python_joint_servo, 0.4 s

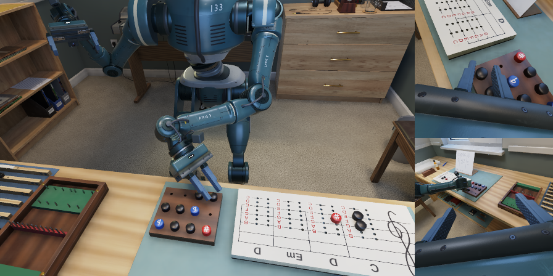R joints -19 41 74 134 -65 85 -27, 294 -360 1099, 75 59 -31, 64 -76 10, 110. L joints 52 -2 -62 64 -10 -107 -83, 584 97 819, 48 64 -60, 80 -60 0, 30. Torso joints 342. Base. Camera 1001 184 1349, -76 -16 -63, -16 99 -6
right.servo_j([-0.330, 0.722, 1.289, 2.347, -1.139, 1.489, -0.464])
right.gripper.move(0.110)
left.servo_j([0.901, -0.040, -1.077, 1.119, -0.178, -1.865, -1.452])
left.gripper.move(0.030)
torso.move(0.342)
base.move(0.000, 0.000, 0.000)

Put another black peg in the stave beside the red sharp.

left.servo_j([0.886, -0.048, -1.084, 1.085, -0.184, -1.835, -1.432])
